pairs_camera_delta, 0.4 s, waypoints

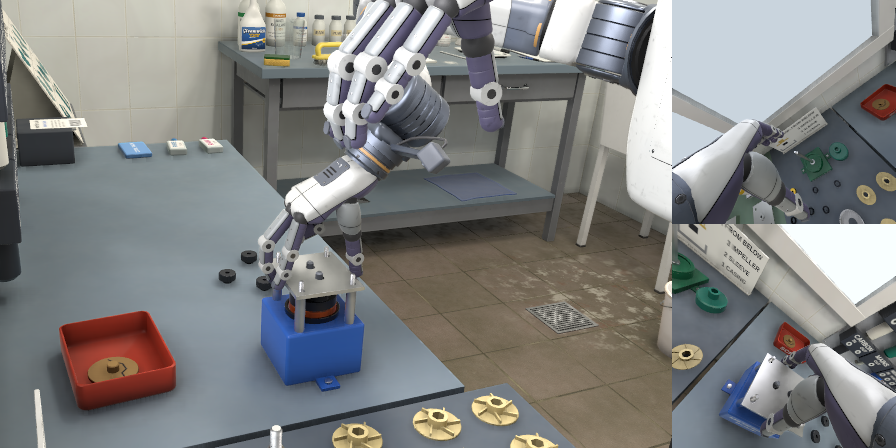R -23 56 856, -9 91 40, -92 7 -37, 88, tips 15 -5 125, 24 97 127, 6 99 125, -11 43 56, -22 42 51. L 57 -72 485, -6 92 38, 92 -10 39, 96, tips 15 12 123, 21 -106 124, 4 -106 125, -13 -107 122, -28 -104 102. Base. Camera 505, 6 -92 -38

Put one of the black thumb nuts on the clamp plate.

R: position x=-4 y=-49 z=+16 rotation rx=-0.5 ry=+4.3 rz=+1.3 grip=+5 thumb thumb_x=+0 thumb_y=-2 thumb_z=-1 index index_x=+0 index_y=+4 index_z=-1 middle middle_x=+0 middle_y=+3 middle_z=+0 ring ring_x=+1 ring_y=-3 ring_z=+3 little little_x=+0 little_y=-1 little_z=+1 | L: position x=+0 y=+0 z=+0 | base forward=+0 left=+0 turn_left=+0.0
